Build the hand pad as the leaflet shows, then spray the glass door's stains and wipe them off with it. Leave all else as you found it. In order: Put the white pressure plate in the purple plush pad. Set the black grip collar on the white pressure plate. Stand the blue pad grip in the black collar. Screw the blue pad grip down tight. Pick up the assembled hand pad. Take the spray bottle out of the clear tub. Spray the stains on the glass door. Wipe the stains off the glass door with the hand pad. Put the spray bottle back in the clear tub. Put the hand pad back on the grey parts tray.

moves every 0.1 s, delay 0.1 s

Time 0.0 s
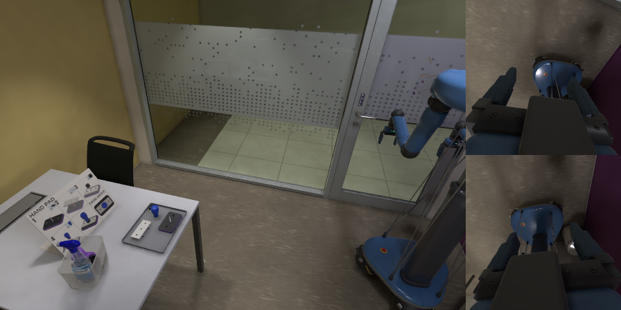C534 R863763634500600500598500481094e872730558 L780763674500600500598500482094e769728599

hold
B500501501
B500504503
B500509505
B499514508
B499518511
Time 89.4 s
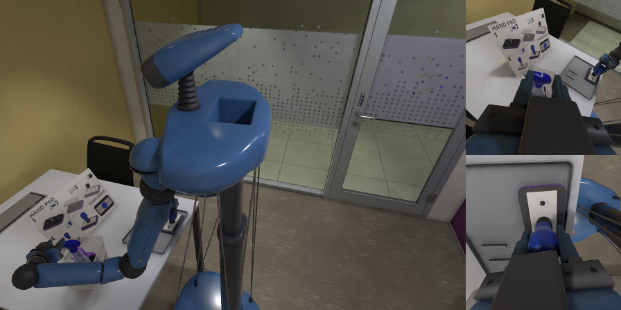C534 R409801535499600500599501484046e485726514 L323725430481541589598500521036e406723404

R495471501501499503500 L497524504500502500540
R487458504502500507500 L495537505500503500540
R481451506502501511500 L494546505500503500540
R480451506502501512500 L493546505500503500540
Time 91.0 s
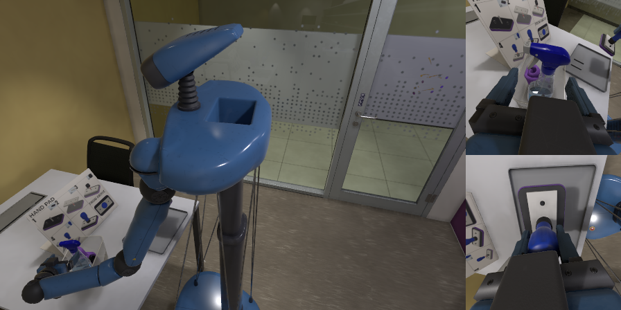C534 R397769538476597506596525485046e487725513 L318756438489541591599500513087e401721405

L497511526
L496511527
L496510525
L497508520
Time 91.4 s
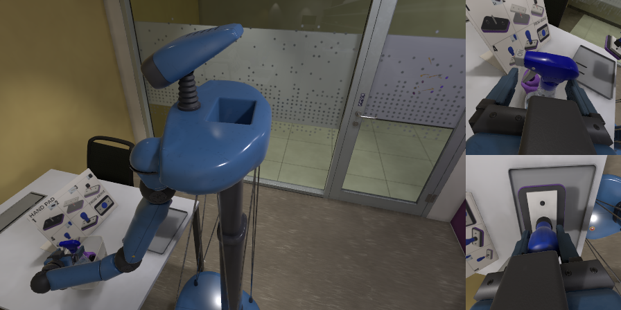C534 R397769539476597506596525485046e487725513 L316762451489541591599500512087e400721410

L498506514
L499503507
hold
hold
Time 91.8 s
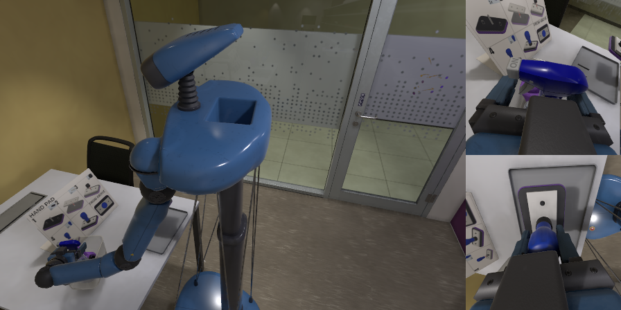C534 R397769539476597506596525485046e487725513 L316763455489541591599500513087e400721411

hold
hold
L500500500500501500473
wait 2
L501500500
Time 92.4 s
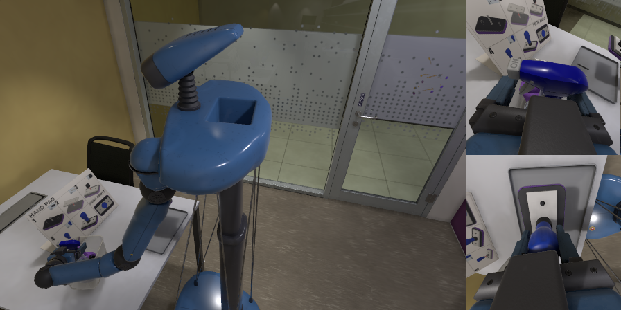C534 R397769539476597506596525485046e487725513 L316763455489541591599500512084e399721411

hold
hold
L500496500
L500485500
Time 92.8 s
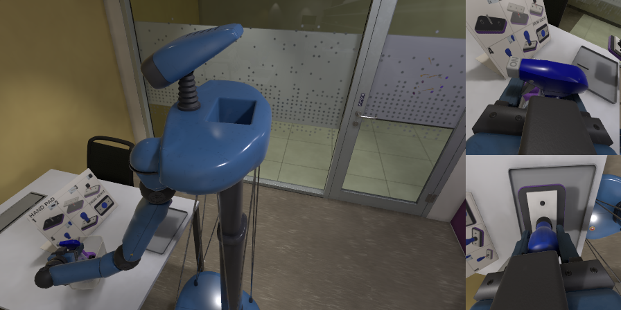C534 R397769538476597506596525485046e487725513 L316763455489541591599500512063e399721411

L500472500
L501460500
L501453500
L500451500500500501497
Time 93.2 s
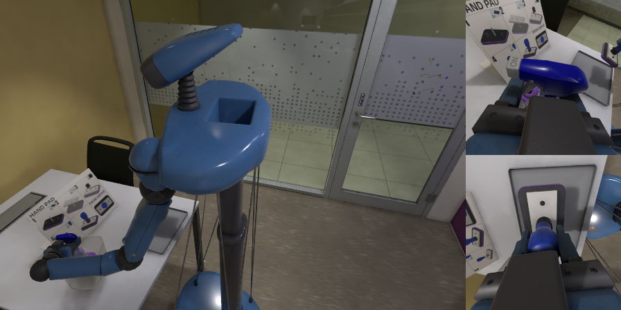C534 R397769538476597506596524485046e487725513 L316747455489541591599500512063e402722411

L500451500
L500451500501500500500
L499453502501498500500
L496455511501492500500
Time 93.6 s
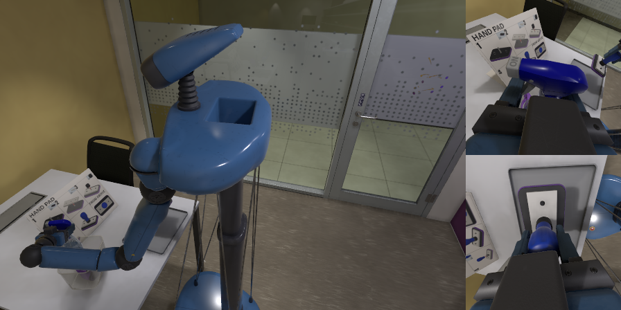C534 R397769538476597506596524485046e487725513 L316726455488541590599500514062e400721411

L493461522500485500500
L490475530500477500500
L488486534500472501500
L490491531500470500500
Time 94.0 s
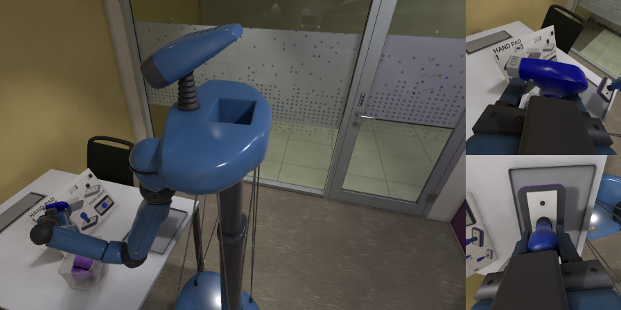C534 R397769538476597506596524485046e487725513 L312715465464542584592500539062e404723415

L493492525501470500500
L497492519501470501500
L501492515500470500500
L506492511500469500500
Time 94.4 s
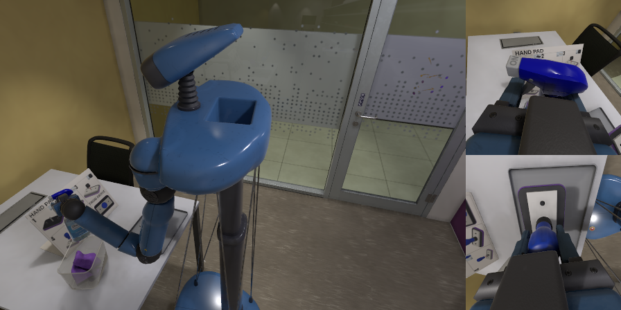C534 R397769539476597506596524485046e487725513 L310711477428541556561500579062e418727422

L511492509500469500500
L517491506500470500500
L523491503500470500500
L528491501500470500500
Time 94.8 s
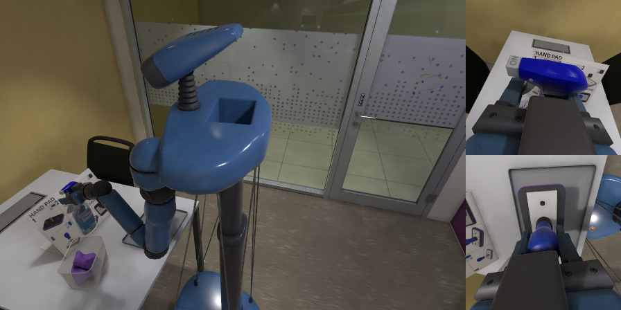C534 R397769539476597506596524485046e487725513 L317708480411541518520500598062e422728428

L534491500500469500500
L541492500500469500500
L546492501500470500500
L546492502500473500500
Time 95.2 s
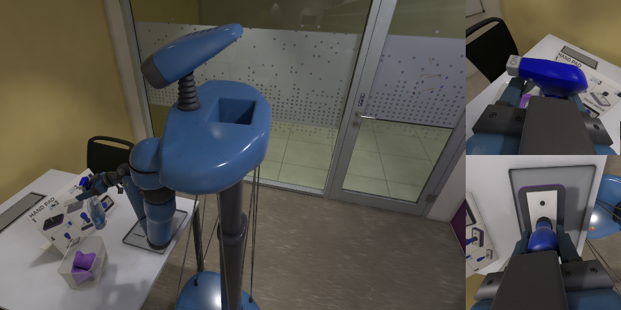C534 R397769538476597506596524485046e487725513 L334704480412540477475500597062e423726439

L541494503500477500500
L530496502500483499500
L519498500500489499500
L508500499
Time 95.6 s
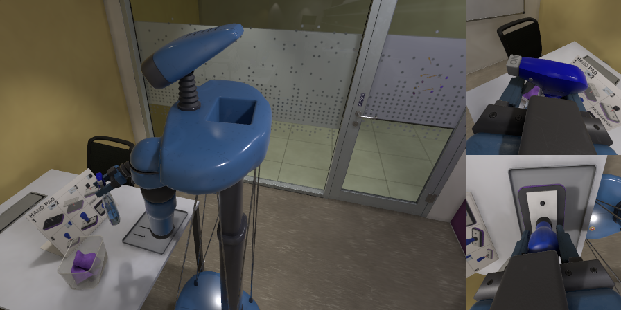C534 R397769539476597506596525485046e487725513 L348702481420540455451500587062e424723448

L502500499
hold
hold
hold
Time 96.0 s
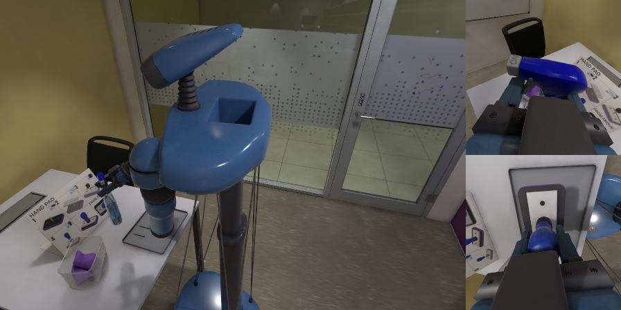C534 R397769538476597506596524485046e487725513 L349702481421541454450500586062e424723448

B499499499
B498497498
B496495496
B494492494
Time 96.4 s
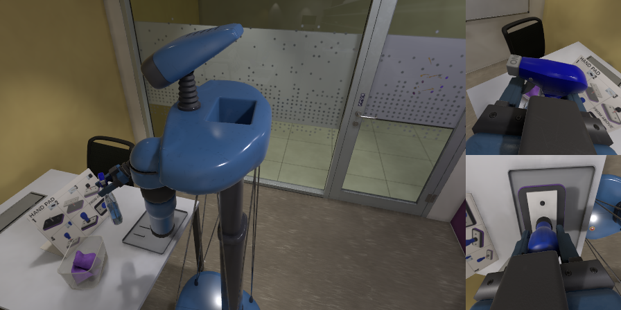C534 R398769539476597506596524484046e488725514 L349703482421541454450500587062e424723448

B492489491
L502498501 B490486490
B488484488
B486482486
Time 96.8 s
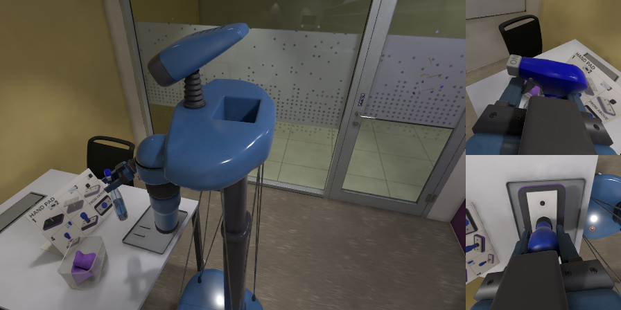C534 R405769546476597507595524482046e493725517 L354703490420541457453500588062e428723453

B484480484
B483478482
B481476481
B479474479
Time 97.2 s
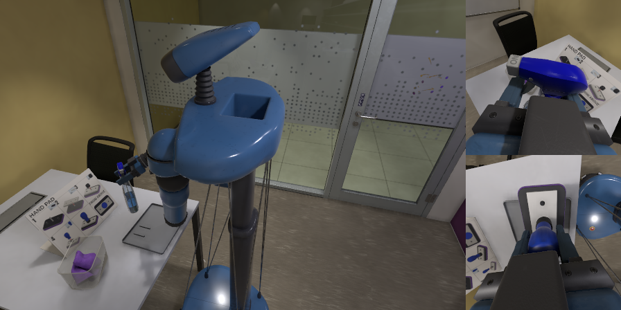C534 R420769558477597508594524476046e507725525 L366703505417541462458500591062e438723466

B478472478
B477470476
B475469475
B474468474
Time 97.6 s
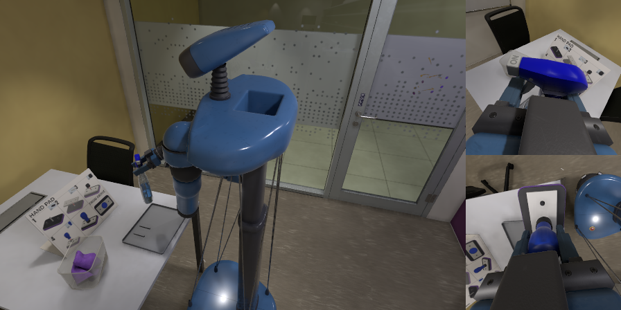C534 R439769573478597510592524469046e524725533 L382703524415541468465500594062e451723479

B473466473
B472464472
B471463471
B471463470
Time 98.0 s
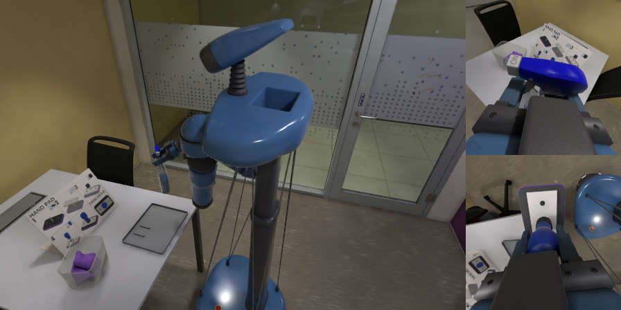C534 R464769588479597512589524461046e545725541 L402703544412541475473500596062e467723493

B470463469
B469462469
B469461469
B469461469
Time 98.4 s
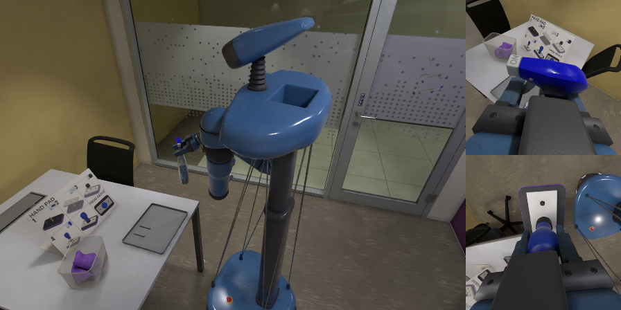C534 R492769602480597514585524453046e568725547 L427703564410541484482500598062e486723507

B468461468
B468461468
B469461469
B470461469
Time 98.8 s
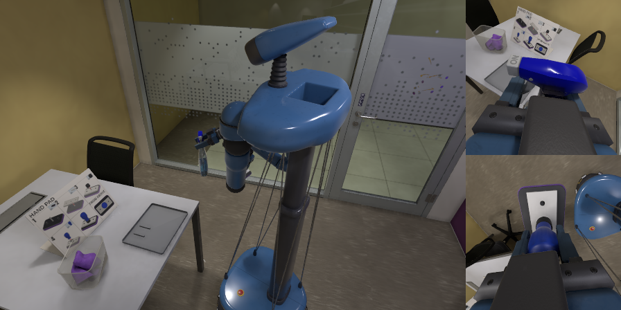C534 R522769613481597516580525445046e593725551 L454702582409541492492500600062e507723520

B470462470
B470463470
B471464471
B472464471
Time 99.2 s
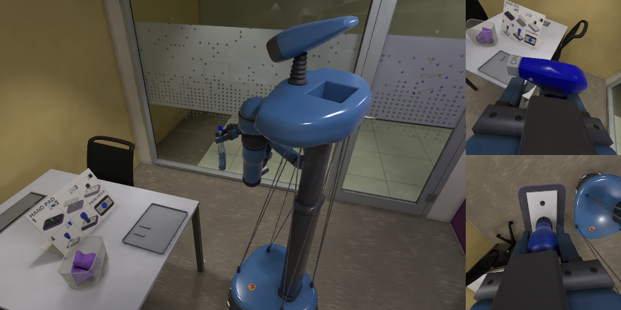C534 R552770621483597517574524438046e616725553 L481702597409541501501500600062e528723530

B473466473
B474467474
B476469475
B477470476
